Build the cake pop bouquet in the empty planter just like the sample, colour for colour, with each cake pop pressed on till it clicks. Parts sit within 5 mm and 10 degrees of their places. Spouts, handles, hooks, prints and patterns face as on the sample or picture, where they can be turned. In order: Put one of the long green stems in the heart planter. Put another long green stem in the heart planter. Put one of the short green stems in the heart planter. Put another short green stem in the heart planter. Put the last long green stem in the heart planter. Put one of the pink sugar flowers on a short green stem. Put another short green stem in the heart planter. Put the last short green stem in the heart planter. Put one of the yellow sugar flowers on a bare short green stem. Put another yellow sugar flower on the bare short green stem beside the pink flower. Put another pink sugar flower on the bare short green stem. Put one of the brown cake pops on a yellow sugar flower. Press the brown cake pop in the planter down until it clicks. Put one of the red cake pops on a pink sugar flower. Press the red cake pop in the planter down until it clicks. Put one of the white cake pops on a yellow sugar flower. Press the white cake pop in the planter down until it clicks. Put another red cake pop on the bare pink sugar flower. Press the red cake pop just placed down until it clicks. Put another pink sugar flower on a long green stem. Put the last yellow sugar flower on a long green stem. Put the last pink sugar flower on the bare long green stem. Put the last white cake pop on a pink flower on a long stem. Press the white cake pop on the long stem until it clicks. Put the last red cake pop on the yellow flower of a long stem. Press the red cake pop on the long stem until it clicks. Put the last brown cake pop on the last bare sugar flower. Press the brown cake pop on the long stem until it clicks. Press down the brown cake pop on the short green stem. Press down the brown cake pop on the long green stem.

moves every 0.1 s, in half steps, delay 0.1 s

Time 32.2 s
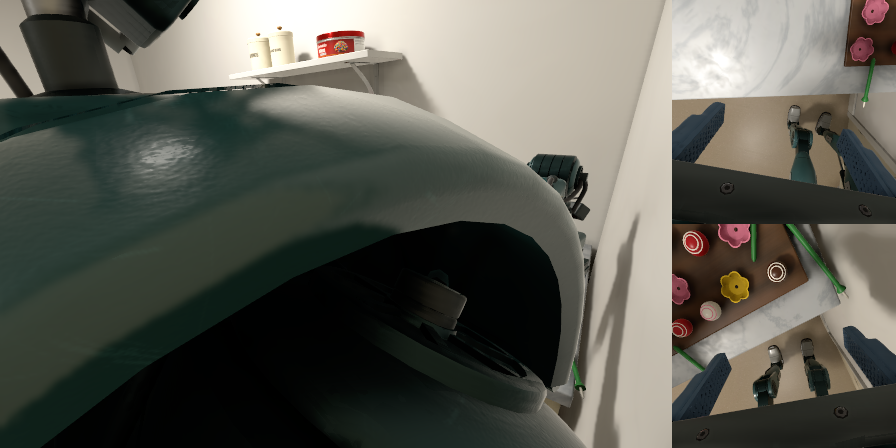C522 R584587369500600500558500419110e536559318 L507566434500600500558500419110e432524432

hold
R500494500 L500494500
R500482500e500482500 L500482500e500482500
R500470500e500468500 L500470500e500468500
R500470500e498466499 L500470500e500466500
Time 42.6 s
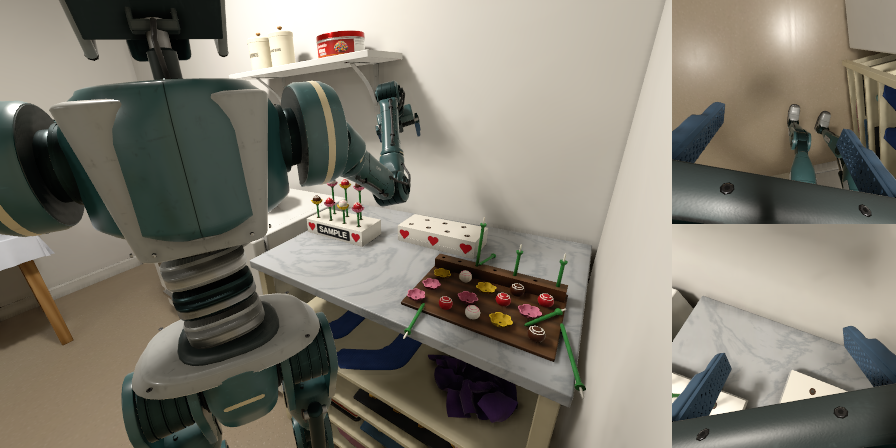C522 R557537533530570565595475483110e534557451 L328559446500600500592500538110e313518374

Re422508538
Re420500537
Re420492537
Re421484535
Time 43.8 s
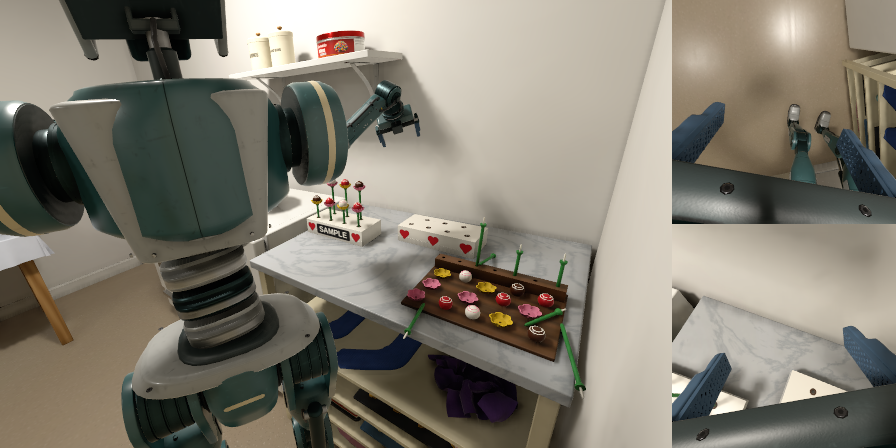C522 R557537533530570565595475483110e485542472 L328559446500600500592500538110e313518374

Re453424511
Re459418507
Re465416503
Re471412500
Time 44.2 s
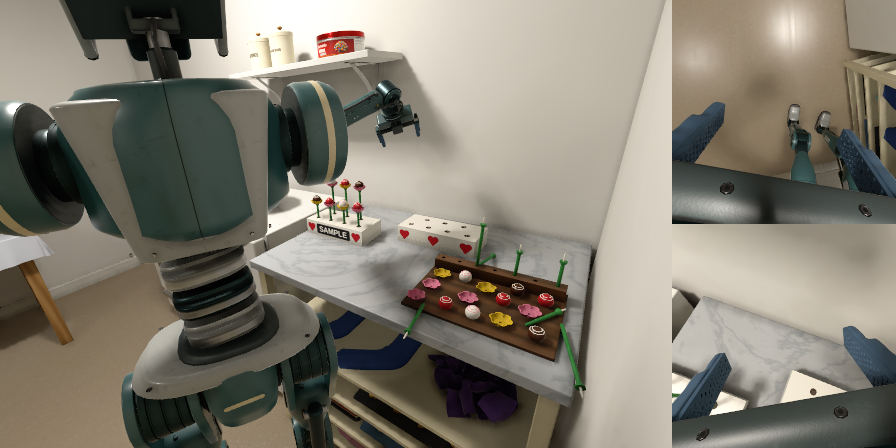C522 R557537533530570565595475483110e474525474 L328559446500600500592500538110e313518374

Re482410496
R502498496e492424494
R509500486500502500500e497464496
R520504472496504500500e508490502
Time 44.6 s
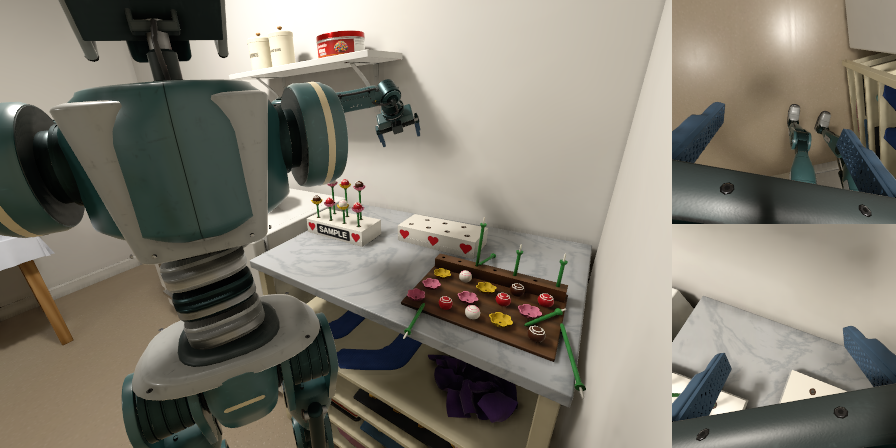C522 R558537533530570565595475482110e470507474 L327559446500600500592500538110e313518374

R535508455491508500500
R547510434489510499500
R559512418487510500500
R566514408484512501500e546496511
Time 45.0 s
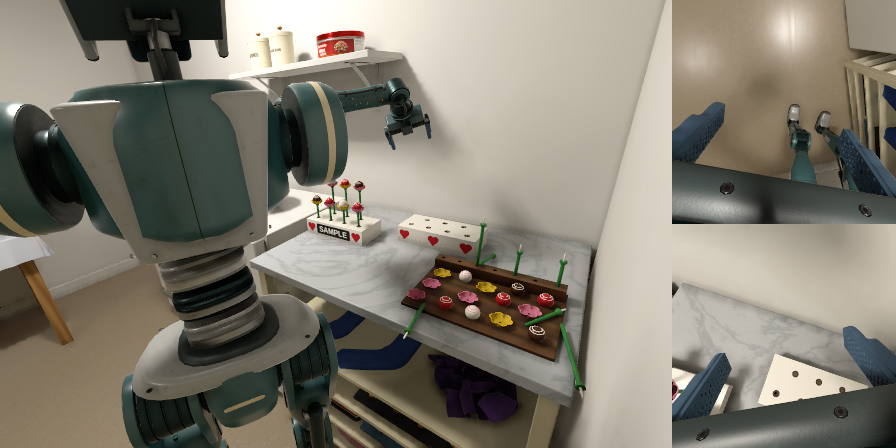C522 R566539521534574558594473479110e473506474 L328559446500600500592500538110e313518374

R567516401484514501500e548496510
R563516397484514501500e549496508
R559514395483514503500
R554514393483512503500
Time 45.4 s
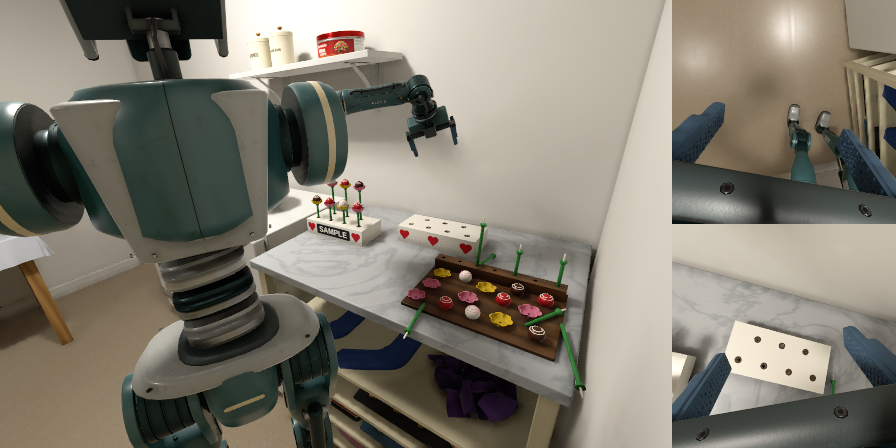C522 R580543499538581545592472473110e483505477 L328559446500600500592500538110e313518374

R547514389484512506500
R538514388484514506500
R531514384484514506500
R525514383485512508500e557494496
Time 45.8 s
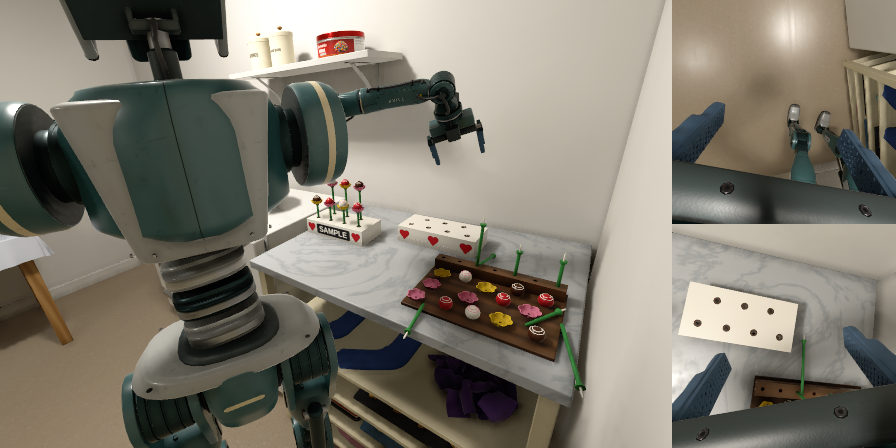C522 R590546474539587531590472467110e495505478 L328559446500600500592500538110e313518374

R519514383484512510500e559490493
R511512381486514511500e557498492
R502512381486514511500e562502487
R494512379487514514500
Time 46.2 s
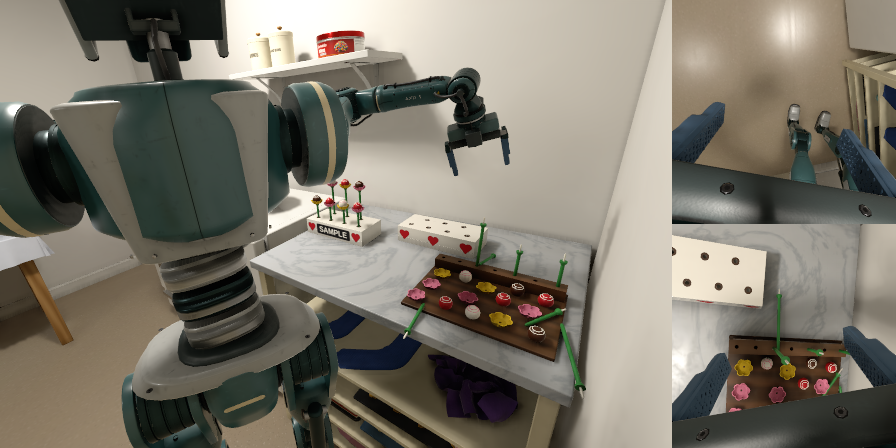C522 R593549448534592518589475462110e508505476 L328559446500600500592500538110e313518374

R484512381489514514500
R477510382489514514500
R469508385490514515500
R458508389491514518500
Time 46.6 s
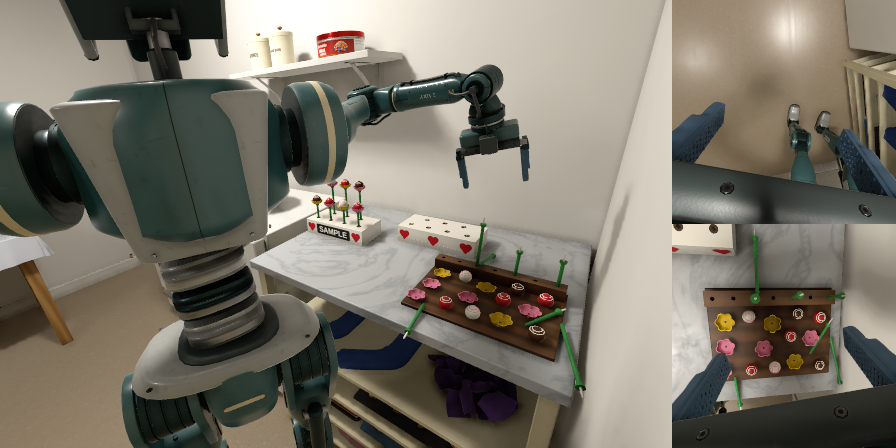C522 R589551422525597506587481454110e521505473 L328559446500600500592500538110e313518374

R450506392493514519500e559488469
R444506395495514520500
R437506401497514521500
R436504412498514519500
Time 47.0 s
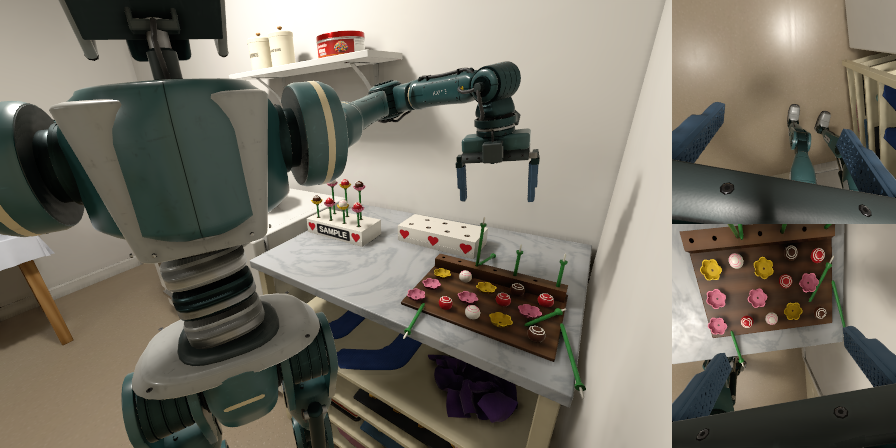C522 R577553398511599501584491446110e535503466 L327559446500600500592500538110e313518374

R443502428499510515500
R457502446499508511500
R473502465500506509500
R485502480499504506500
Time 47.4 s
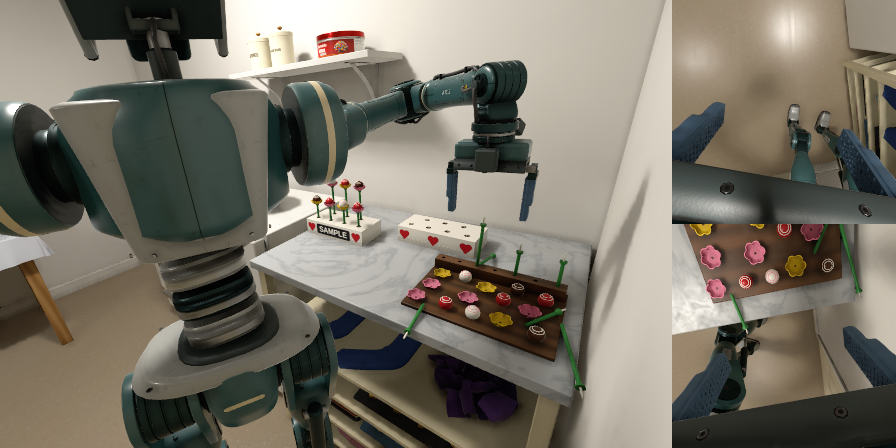C522 R566553384500600500580500440110e546504457 L327559446500600500592500538110e313518374

R495500493
hold
hold
hold
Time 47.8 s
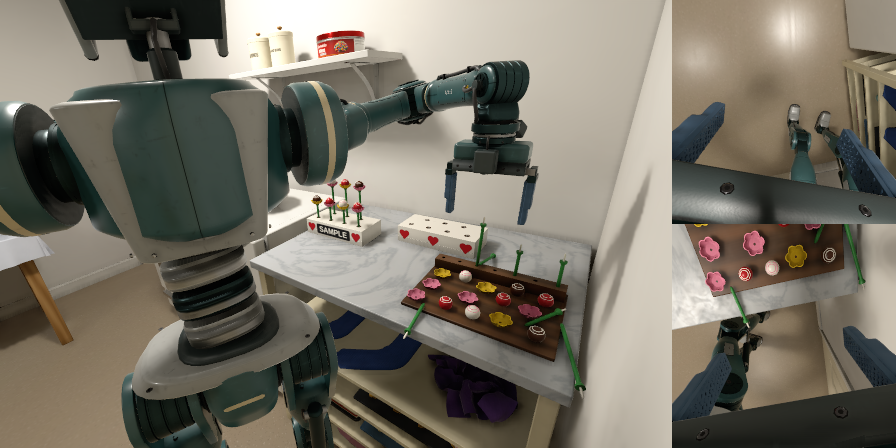C522 R565553382499600500579501439110e548504455 L327559446500600500592500538110e313518374

E494499
E476497
E446493
E413489
E384485
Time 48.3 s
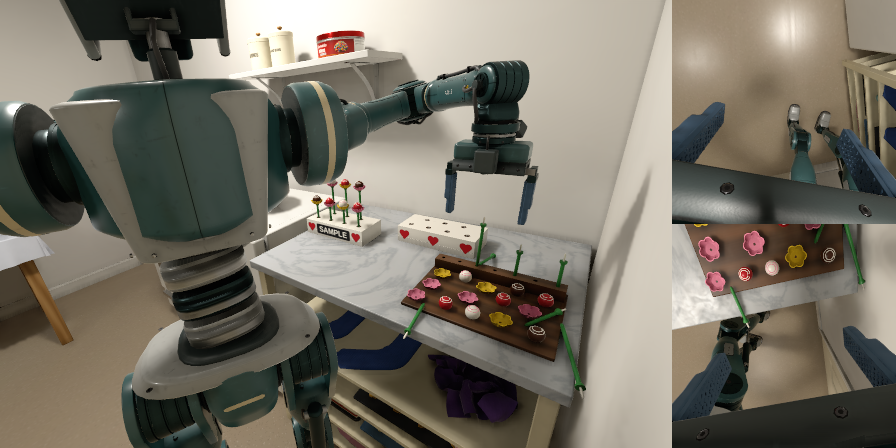C522 R565553382499600500579501439110e548504455 L327559446500600500592500538110e313518374

E364482
E355480
E356481
E369482
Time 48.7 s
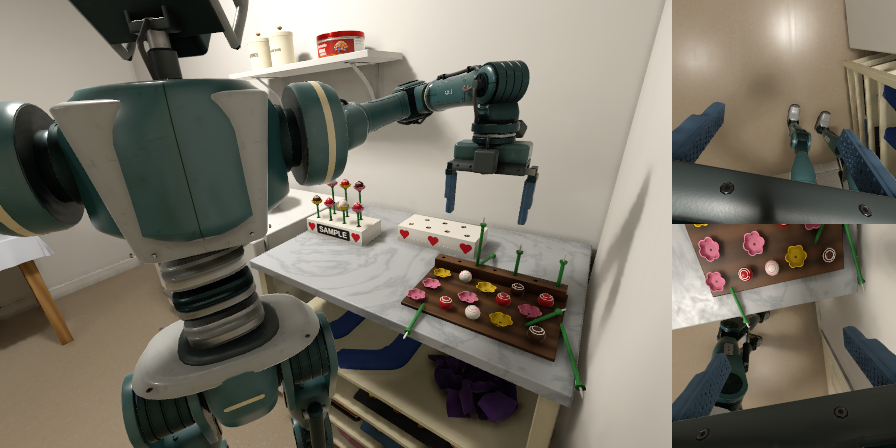C522 R565553382499600500579501439110e548504455 L328559446500600500592500538110e313518374

E392486
E425490
E458494
hold
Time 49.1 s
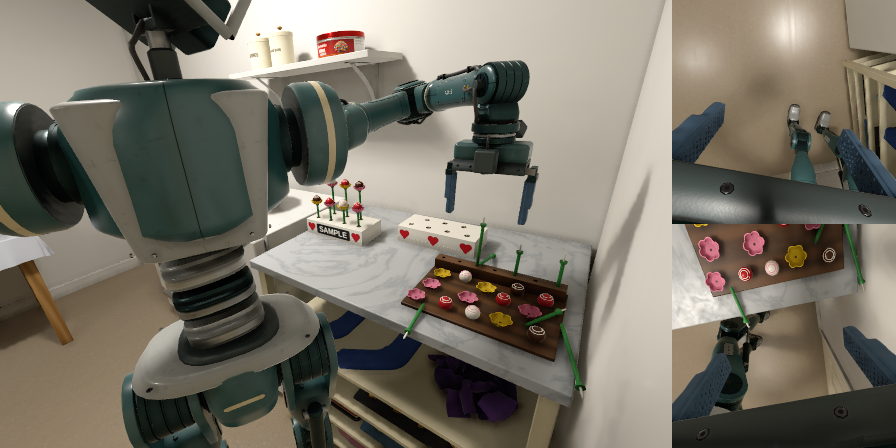C522 R565553382499600500579501439110e548504455 L328559446500600500592500538110e313518374

hold
hold
hold
hold
hold
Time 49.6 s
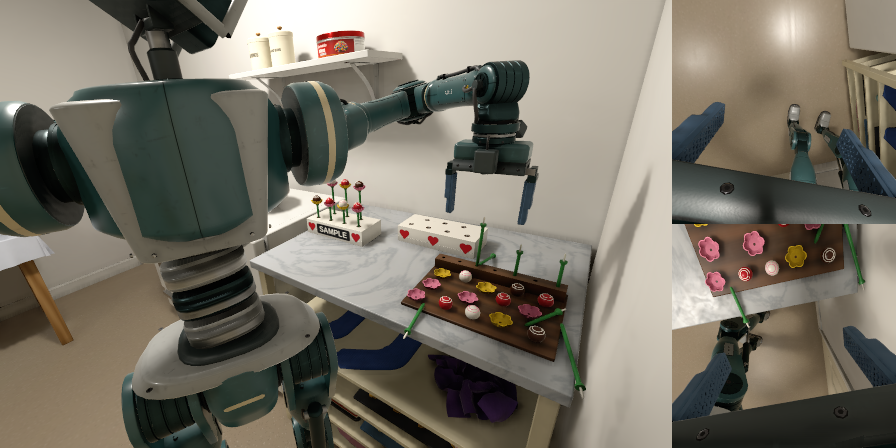C522 R565553382499600500579501439110e548504455 L328559446500600500592500538110e313518374

R504504507500500500460
R509508519501498499460
R518512536501496499460
R523518553503494497460
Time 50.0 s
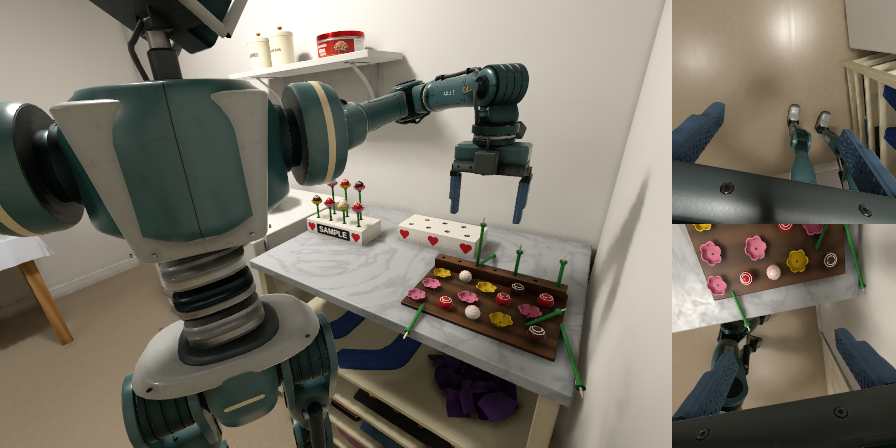C522 R566554385499600500580501440091e547504456 L328559446500600500592500538110e313518374

R532524571504492496460
R540530586504490496460
R545532593504490496462
R544534596504490496500
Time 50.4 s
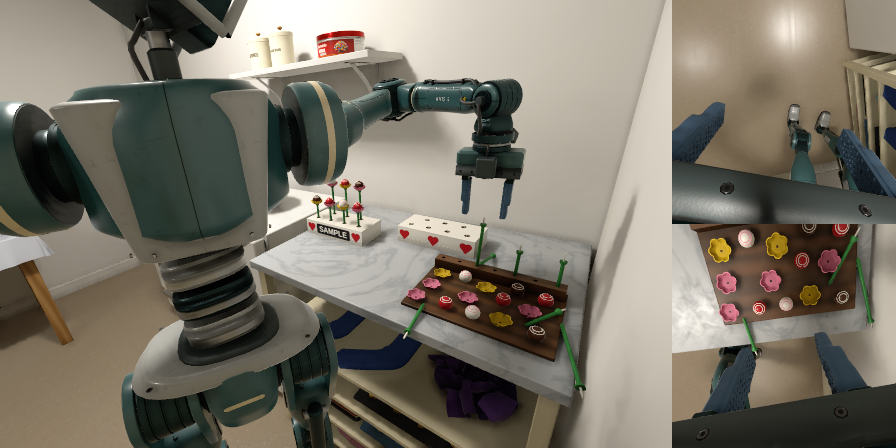C522 R574560402501600503584501445055e537502464 L327559446500600500592500538110e313518374

R544534596506490497500
R544532596507490496500
R545532593507490496500
R540532589504490496500
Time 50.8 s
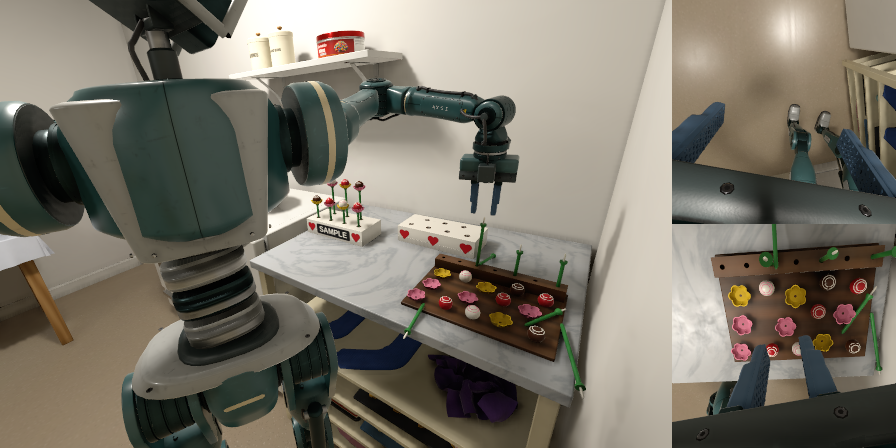C522 R584568423504600507588500452030e528501469 L328559446500600500592500538110e313518374

R535526577504492496500
R528520561504494499500
R519514540504496499500
R511508523
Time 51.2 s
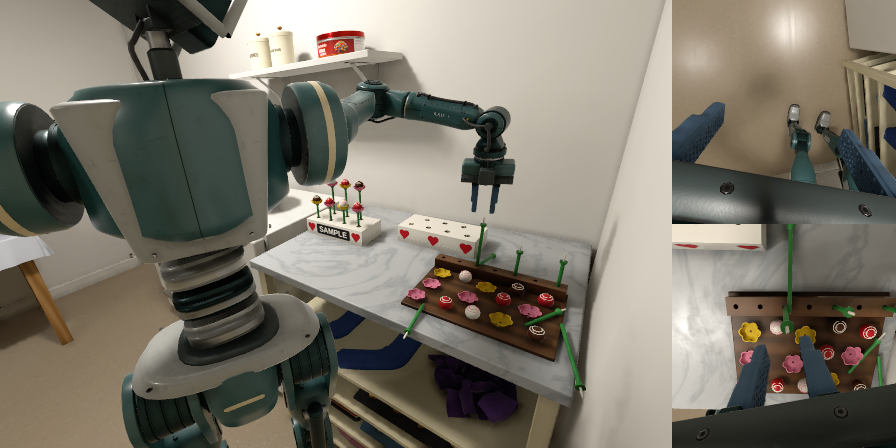C522 R591573438505599510590500457030e526502470 L327559446500600500592500538110e313518374

R505504511501498499500
hold
hold
hold
hold
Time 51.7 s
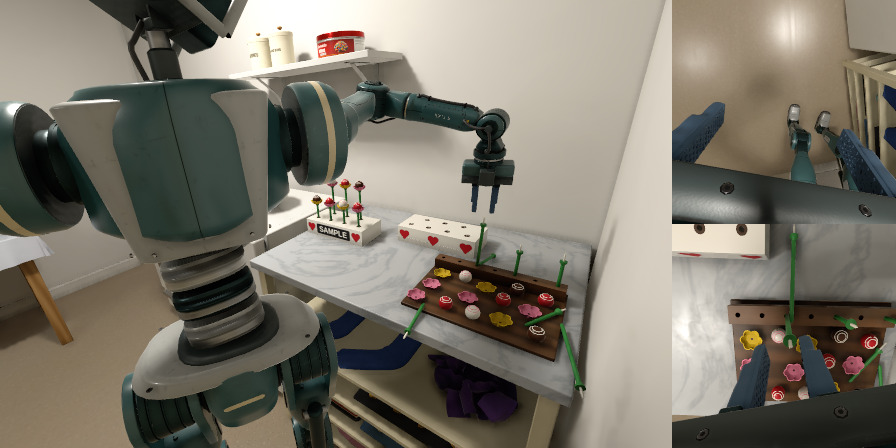C522 R592574441505599511591500458030e526502470 L328559446500600500592500538110e313518374

R503510494
R506522492
R504536493
R502544496
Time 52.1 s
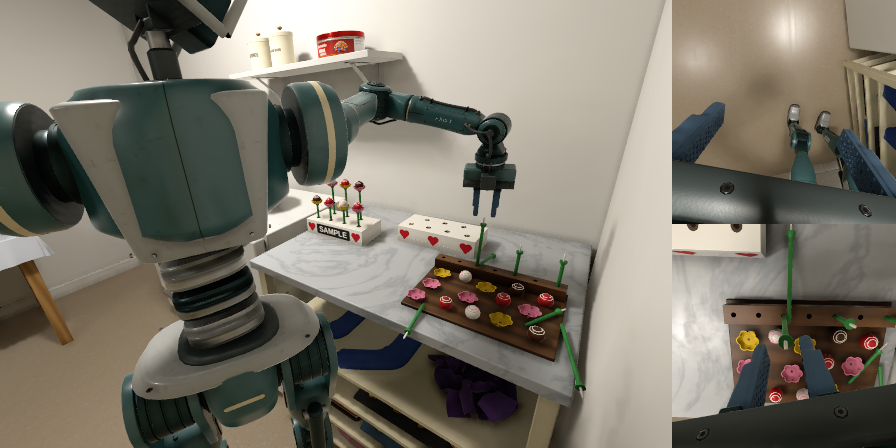C522 R593577439505599511591500457030e527503470 L328559446500600500592500538110e313518374

R501538499
R501526499
R500512500
hold
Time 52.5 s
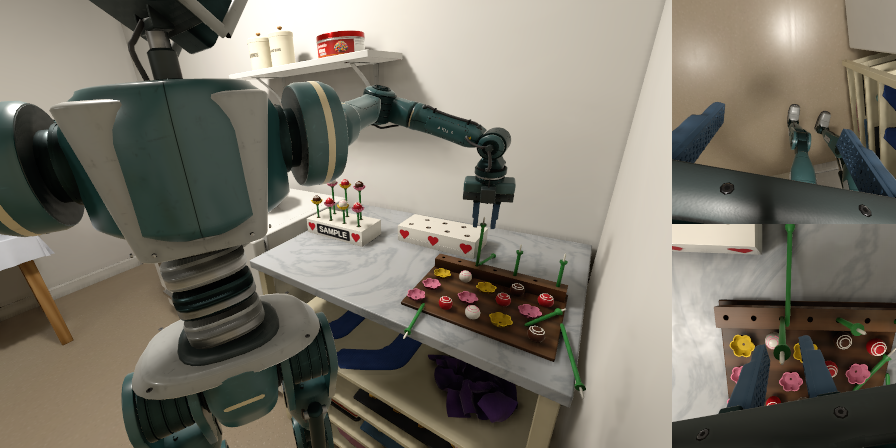C522 R593584439505599512591500458030e529505469 L328559446500600500592500538110e313518374

hold
R500500500497500500479
hold
R500500500500500500500
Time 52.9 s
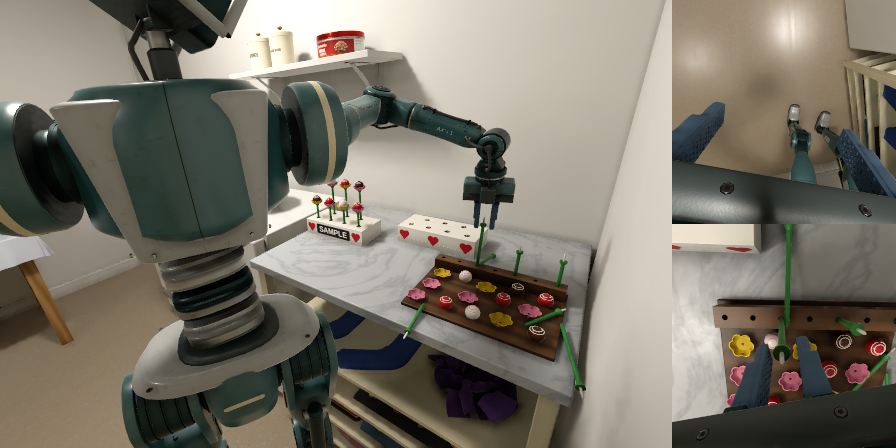C522 R593584439505599510591500458021e529506469 L328559446500600500592500538110e313518374

hold
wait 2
R499500501500500500494
hold
hold
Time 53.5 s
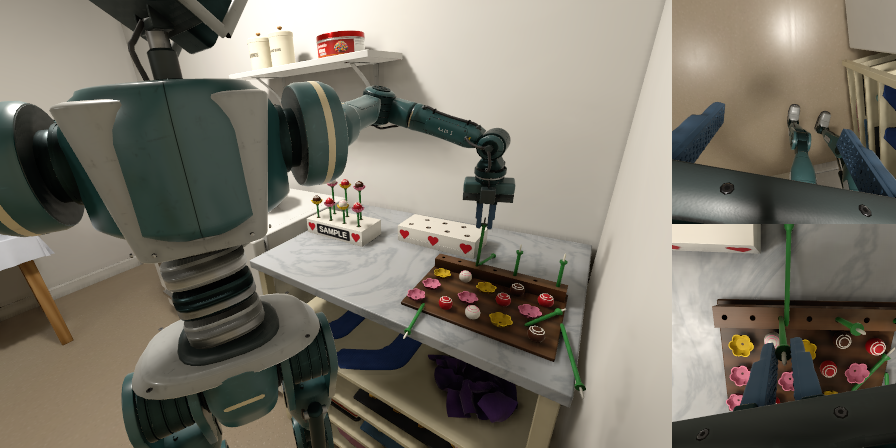C522 R593584439506599510591499458015e529506469 L328559446500600500592500538110e313518374

hold
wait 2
R500490500
R500476500
R500456500
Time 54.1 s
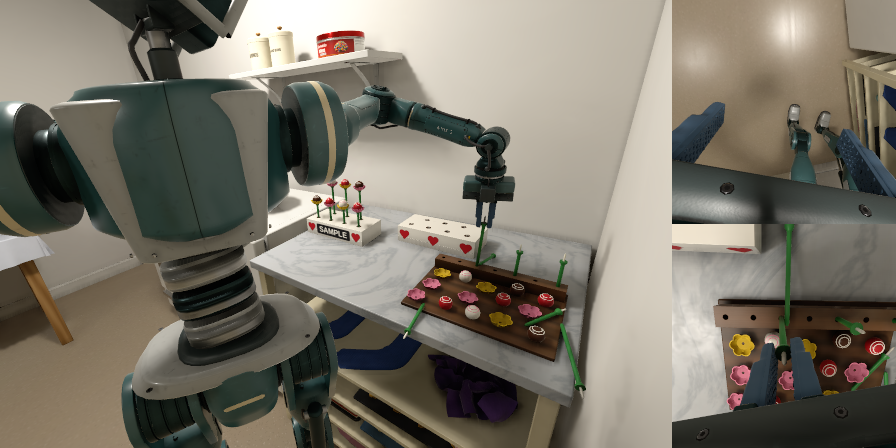C522 R593583439505599511591500458015e529505469 L328559446500600500592500538110e313518374

R498438504
R495428527500504500500
R490432554500506500500
R485460583499508501500
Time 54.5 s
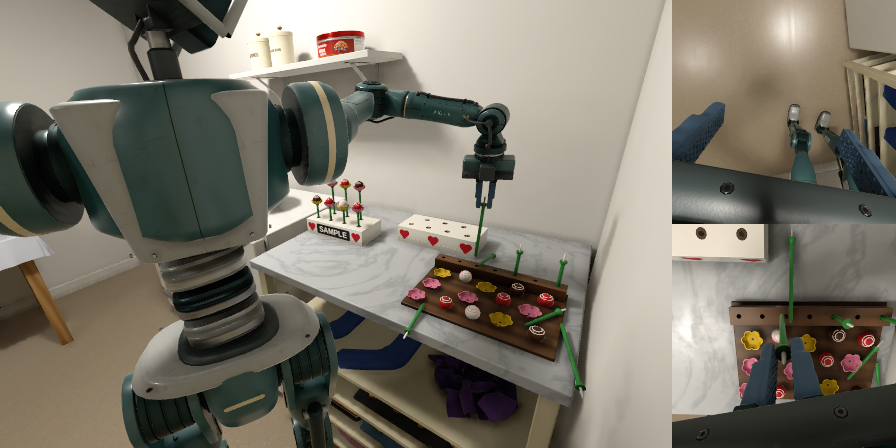C522 R592569443506599511590500456015e525502471 L328559446500600500592500538110e313518374

R481488604499510501500
R479502611499510499500
R480504613499510499500
R480504613500510500500
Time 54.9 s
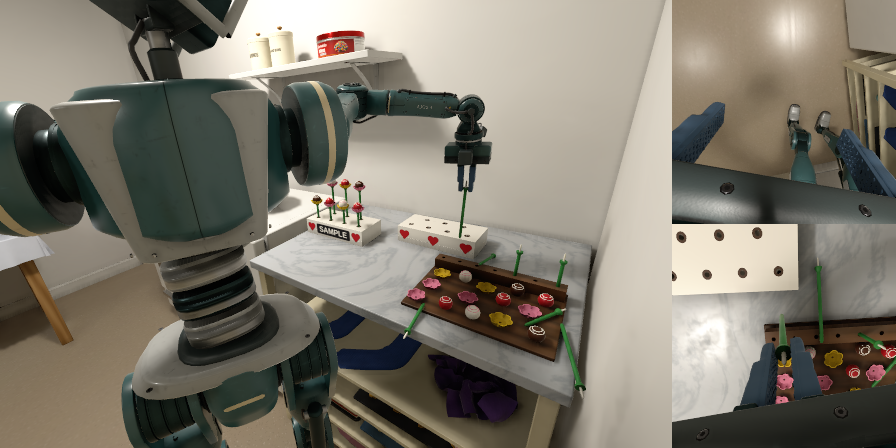C522 R588566465507599509586499450015e513502475 L328559446500600500592500538110e313518374

R479502611500510500500
R479502611500512500500
R479502611500512500500
R479502608500510500500
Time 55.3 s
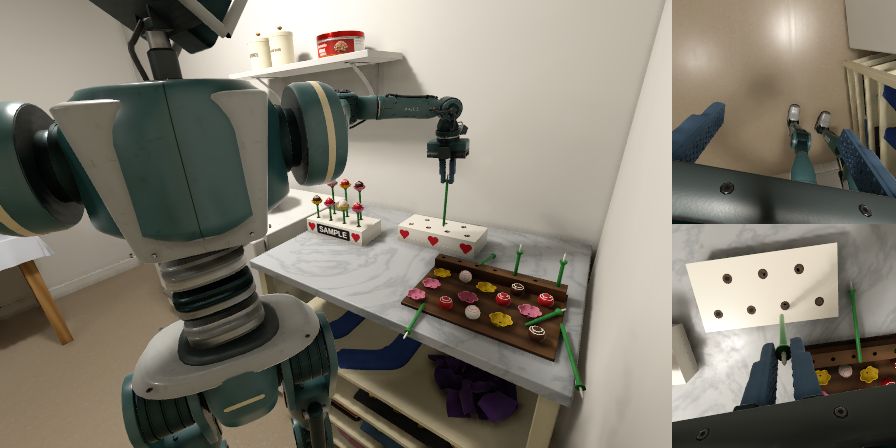C522 R584567490507599507582498442015e506506477 L328559446500600500592500538110e313518374

R481502604500510500500e508510500
R485502592500510500500e514510497
R488502575501508499500e517508498
R492500549501506499500
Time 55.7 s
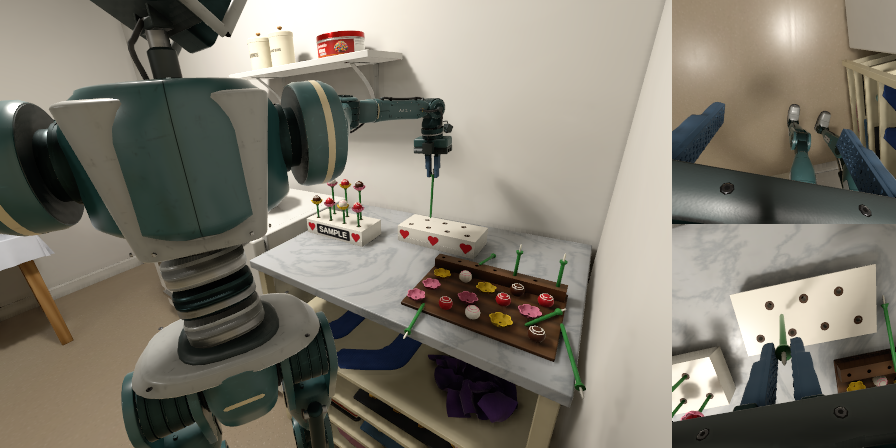C522 R580567512508600506578497437015e507509477 L328559446500600500592500538110e313517374

R495498530
R498500513
hold
R501500499
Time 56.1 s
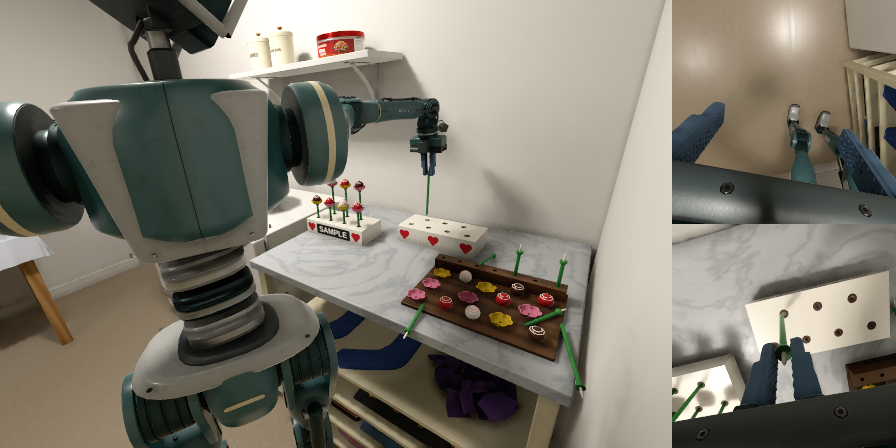C522 R579567518508599506576498435015e509510476 L327559446500600500592500538110e313518374

hold
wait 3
R503500500
hold
R500500500
